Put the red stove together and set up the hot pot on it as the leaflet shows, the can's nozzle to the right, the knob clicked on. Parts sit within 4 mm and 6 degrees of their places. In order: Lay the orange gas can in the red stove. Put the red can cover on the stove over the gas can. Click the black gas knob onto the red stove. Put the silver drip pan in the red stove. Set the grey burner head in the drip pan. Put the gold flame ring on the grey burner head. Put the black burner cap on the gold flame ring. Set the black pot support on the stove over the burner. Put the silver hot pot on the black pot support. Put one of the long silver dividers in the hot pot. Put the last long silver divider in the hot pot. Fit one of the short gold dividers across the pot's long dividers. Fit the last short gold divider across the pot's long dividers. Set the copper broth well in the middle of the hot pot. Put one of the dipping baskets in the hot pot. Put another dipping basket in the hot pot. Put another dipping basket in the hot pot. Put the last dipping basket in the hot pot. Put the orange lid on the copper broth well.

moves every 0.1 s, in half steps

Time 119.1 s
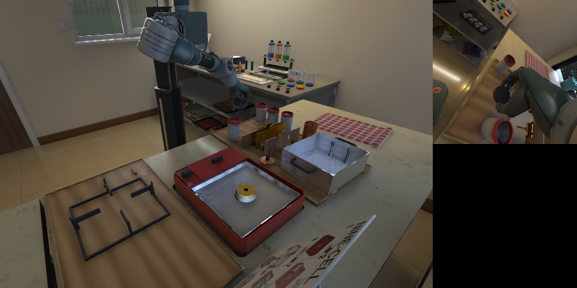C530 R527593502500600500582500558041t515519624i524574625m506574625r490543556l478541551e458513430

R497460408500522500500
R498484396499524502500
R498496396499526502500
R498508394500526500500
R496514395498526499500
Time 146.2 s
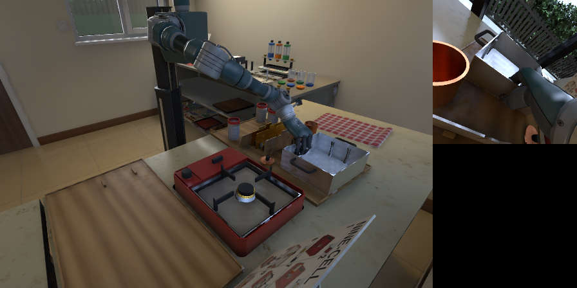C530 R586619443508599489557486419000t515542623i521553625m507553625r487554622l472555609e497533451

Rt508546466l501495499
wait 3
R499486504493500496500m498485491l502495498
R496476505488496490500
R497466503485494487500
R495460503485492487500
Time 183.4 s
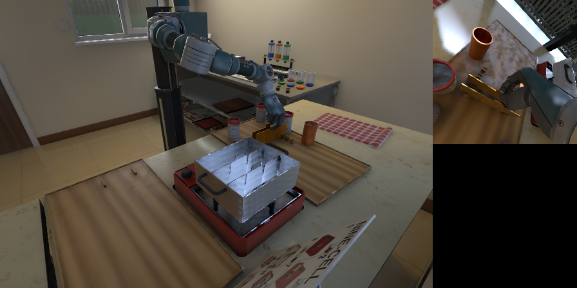C530 R562605473491599513556516418000t516543622i522554624m506554624r491541556l478541551e487527442

R499446504e496464493
R499440502
R499446502
R500456500t507540471m498478485r500501500
R499474502
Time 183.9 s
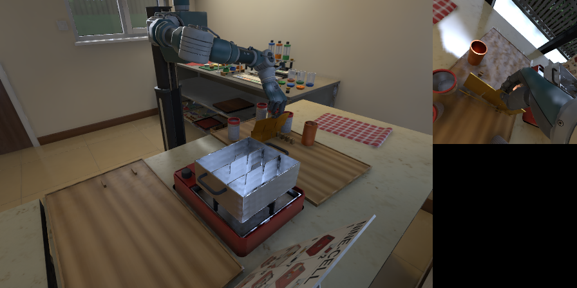C530 R562591473491599513556516418000t516544621i522555624m506554624r490542556l478542551e486520440

hold
hold
hold
hold
hold
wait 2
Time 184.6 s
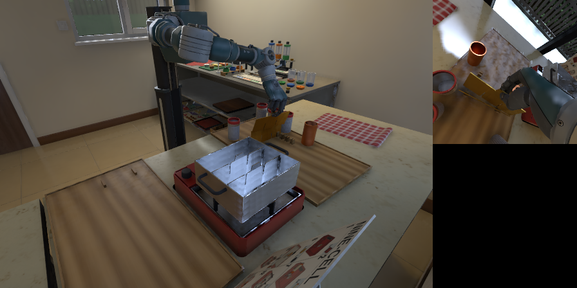C530 R562590473491599513555516418000t516544621i522554624m506554624r490543556l478542551e486519440

R492484483500508500500
R485468465496518501500
R478456444494526500500
R473456434492532500500e471474484
R470456427491536502500e471474486
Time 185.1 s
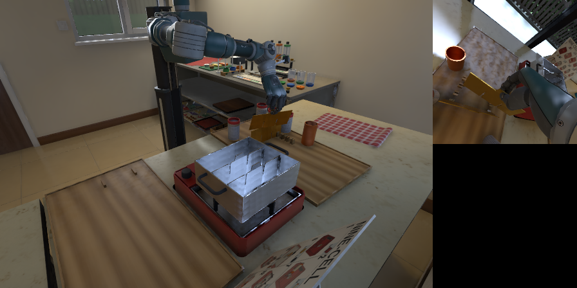C530 R558583462493599511540513409000t516544621i522554624m506554624r490543556l478542551e481515437

R472456428491536502500e476476489
R472458428491536502500t506539472
R470460427491536502500
R470460427491536502500
R471460425491536502500
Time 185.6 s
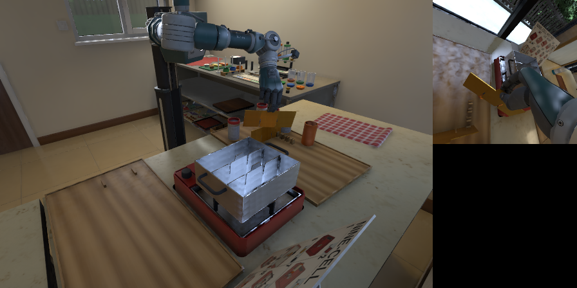C530 R550572441494600506507506400000t516544621i522554624m506554624r490543556l478542551e474510434

R472460428491536502500e485480496
R472460428489536501500
R472460428489536501500
R470460427492536500500
R470460427492536500500
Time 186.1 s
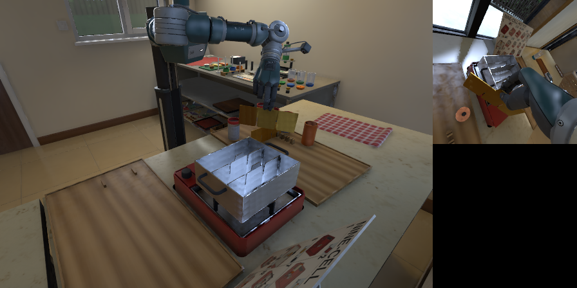C530 R543562421495600500474499403000t516544621i522554624m506553624r490543556l478542551e470507433

R470462427489536501500
R472464428489536501500t505539472m498477484e503484503
R472468430491536502500
R472476430491534502500
R472488428489534501500
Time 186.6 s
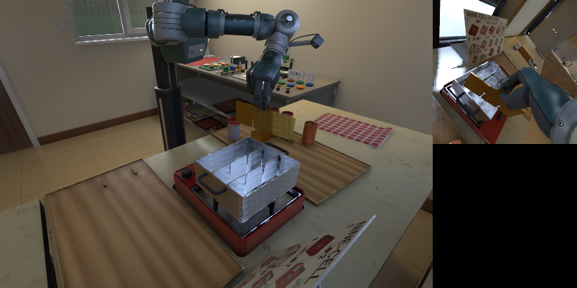C530 R535554400493600495444492418000t516544621i522554624m506553624r490543556l478542551e470504434

R474512430489534501500
R475534439491530502500
R483548464494520500500t505539473i495475486
R491546487
R498526501498502499500
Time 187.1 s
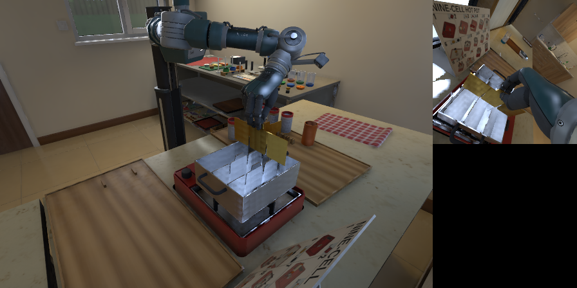C530 R530563387491599491427487433000t516544621i524554624m506553624r490543556l478542551e474510435

hold
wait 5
R499496504
hold
hold
R498496506498500501500
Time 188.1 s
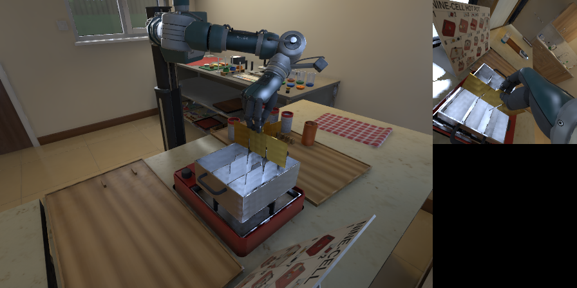C530 R530564387490599491427487433000t516544621i524554624m506553624r490543556l478542551e474511435

R497496510497500503500
R497498512495500503500
R497498512495502503500e503496503
hold
hold
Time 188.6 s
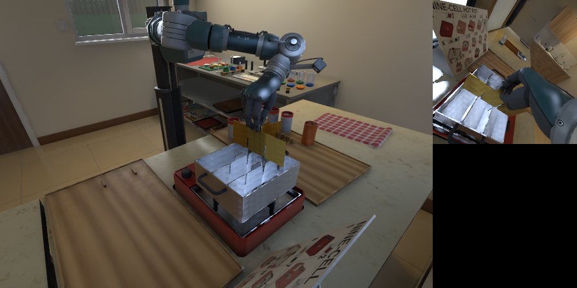C530 R530565388488599488427483434000t516544621i524554624m506553624r490543556l478542551e475510435

hold
R499500504
R499504504
R499512504
R499520504
R499526504t504538474
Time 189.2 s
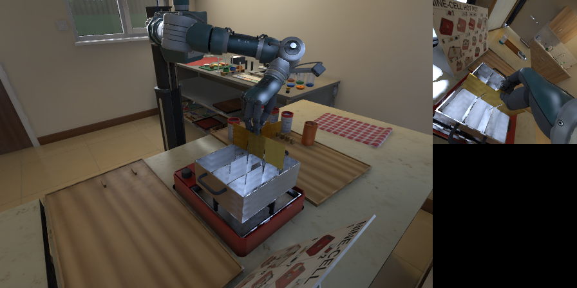C530 R530568388488599488427483434000t516544621i524554624m506553624r490543556l478542551e475511435

R499530504
R497538503
R497544503
R497542503
R498542506
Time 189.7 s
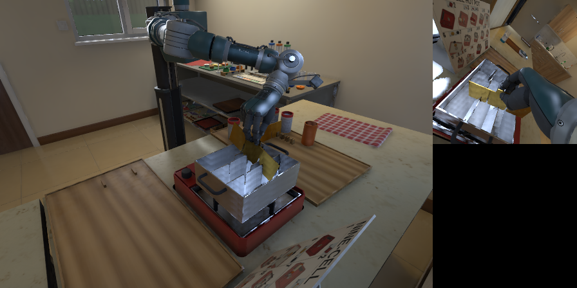C530 R530575388488598487427483434000t516544621i524554624m506553623r490543556l478542551e476516435

R497542503t507541469i494476486m499479486
hold
R497532503
Rt507538471m499477486
R496524505
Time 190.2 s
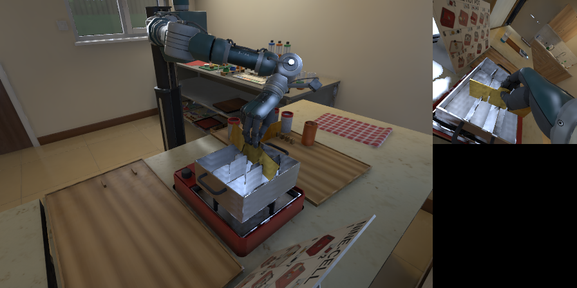C530 R530577388488598487427482434000t516547619i524557625m505555624r490543556l478542551e477517436

R496508505
R497490503e499488498
R499472504
R498454506
R497444510
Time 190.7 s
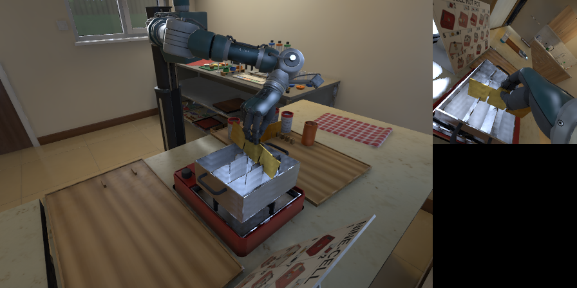C530 R530572388488599488427483434000t517547620i524557625m506555624r490543556l478542551e476514435

R498446508
R499452504
R501458502
R499474502
R499488504
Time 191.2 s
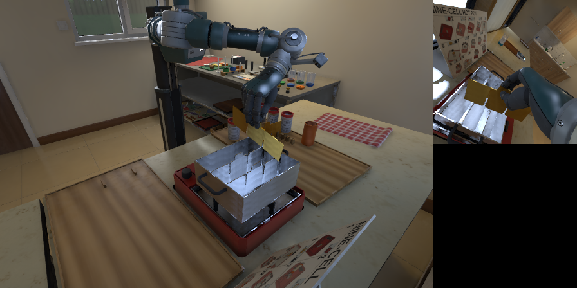C530 R530561388488599488427483434000t517547620i524557625m506555625r490543556l478542551e474509435

hold
hold
R499500504496500499500
R501500504492500500500
R500502506489498501500t506537473m498476484
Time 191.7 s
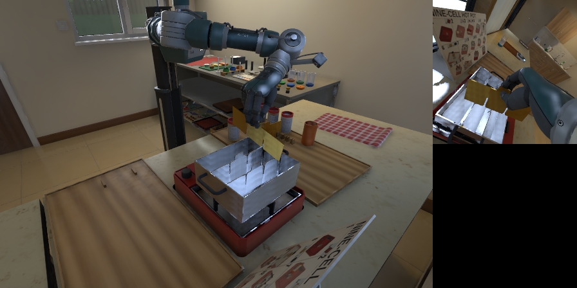C530 R530562388488598484427481434000t517547620i524557625m506555625r490543556l478542551e474509435

R500502506489498501500
R498502506492500500500
R498502506492500500500
R498502506490500499500e504498501
R498500506490500499500
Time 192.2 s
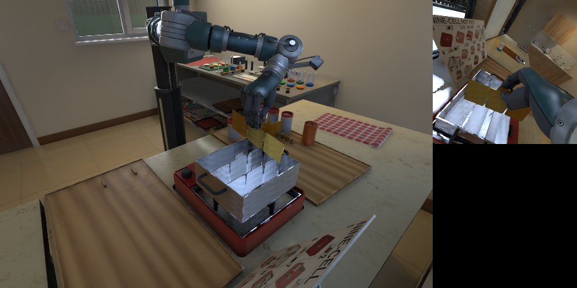C530 R530563388488596476427475436000t517547620i524557625m507555625r490543556l478542551e474510434

R500500506490498499500
R501502504492498500500
R501502504492500500500
R500502506489500501500
R500502506489500501500
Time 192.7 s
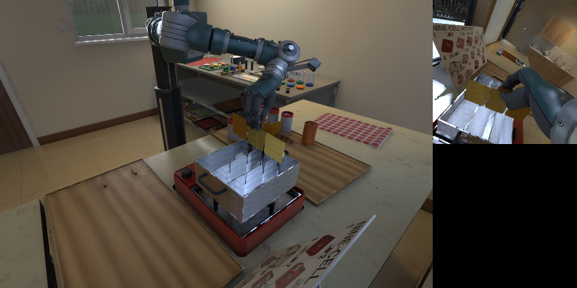C530 R530564389488594467428469438000t517547620i524557625m507555625r490543556l478542551e474510435

R498502506490498499500
R498500506490498499500
R498502506492500500500
R501502504492500500500
R500502506489500501500
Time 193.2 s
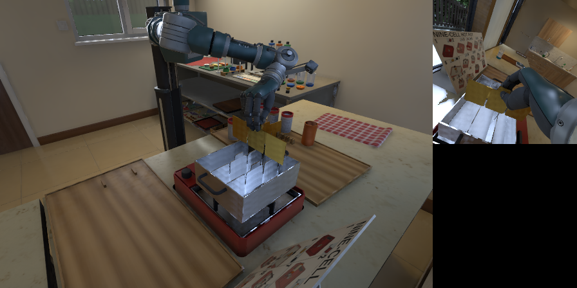C530 R530565389489591459428464440000t517547620i524557625m507555625r490543556l478542551e474511435

R498502506489500501500m498476483
R498502506490500499500
R498502506490498499500
R499502504492498500500
R501502504492500500500
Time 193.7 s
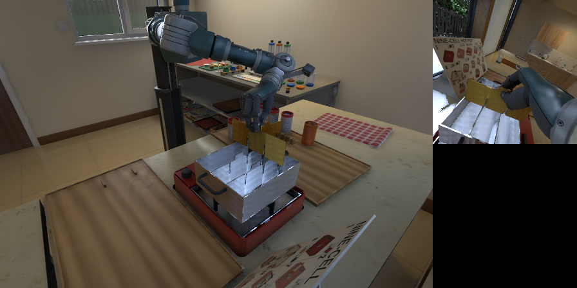C530 R530566389489587451429459443000t517547620i524557625m506555625r490543556l478542551e474513435

R500500506492500500500
R500498506494500500500
R499498504
hold
hold
R497500503498500499500
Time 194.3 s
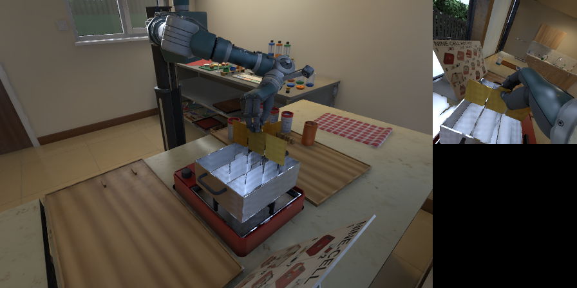C530 R530567389489585448429457445000t516547620i524557625m506555625r490543556l478542551e475513435

R497502503
R498504501498502501500
R499504502498502501500
R499510504
R499518504
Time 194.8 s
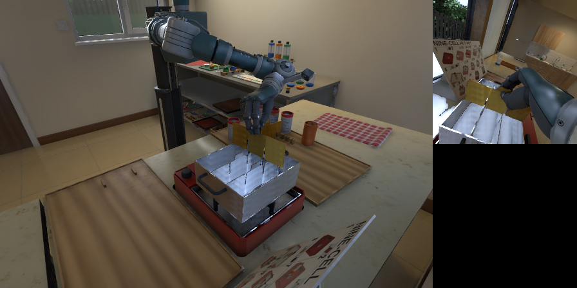C530 R530568389488584447428456446000t517547620i524557625m506555625r490543556l478542551e476515435

R499526502
R499532502e511514505
R499538504
R498542506
R496542505
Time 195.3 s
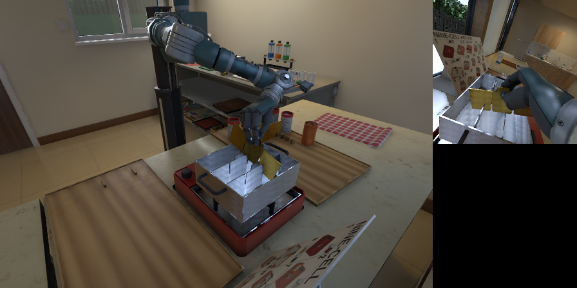C530 R530577389487584447429455446000t517548619i524557625m506555624r490543556l478542551e478519436

R496538505t505534475i494472485m499474482
R497538503t505533475m499475484
R496536501
hold
hold
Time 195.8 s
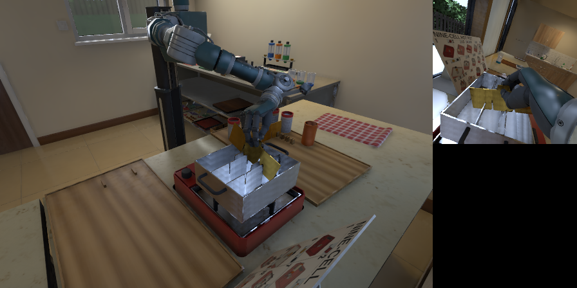C530 R531578389488583446428455447000t519552618i525560626m506558625r490543556l478542551e479520437

R494516500
R494498500
R494478500
R495460503e489472495
R496444505
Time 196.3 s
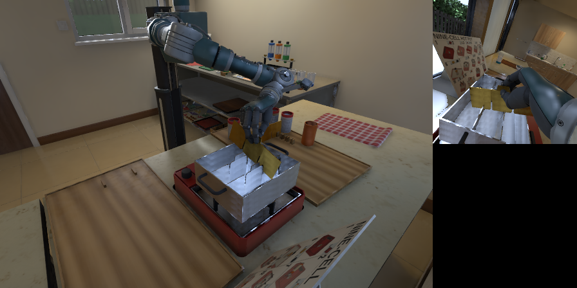C530 R530573388488584447429456446000t519551618i524559626m506557625r490543556l478542551e477517436

R498444506
R499452504
R501458502
R501474504
R499488504
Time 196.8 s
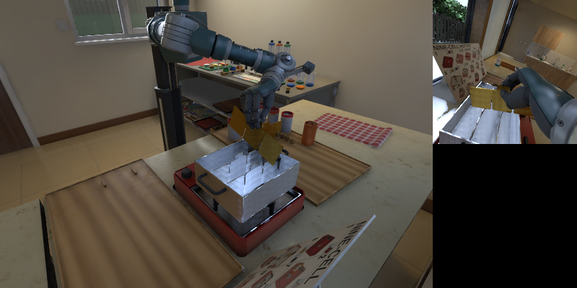C530 R530564389488584447428456446000t519551618i524559626m506557625r490543556l478542551e475512435

hold
hold
R499502504493500496500
R500504506488500492500t505533474
R498504506486498490500
R498504506486498490500
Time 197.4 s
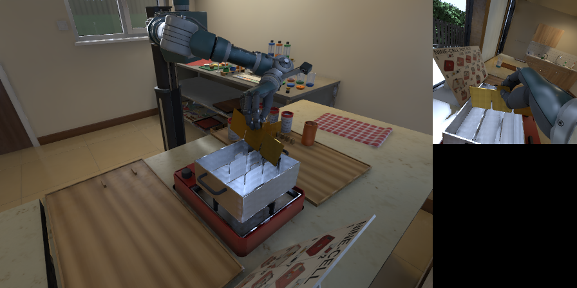C530 R530564389491581442427455448000t519551618i524559626m506557625r490543556l478542551e474513435

R499506504486500490500
R501508504486500490500
R500510506486498490500e500506500
R500510506486498490500
R499508504486500490500
